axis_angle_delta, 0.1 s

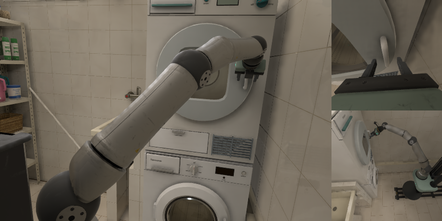R 710 -418 1301, 84 -8 -53, -10 -99 0, 59. Base. Camera -274 -251 1346, 96 19 -22, 21 -98 4

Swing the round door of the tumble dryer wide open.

position: 0.9 -0.1 -0.2; rotation: -0.23 -0.90 0.37 0.1; gripper: 2.2
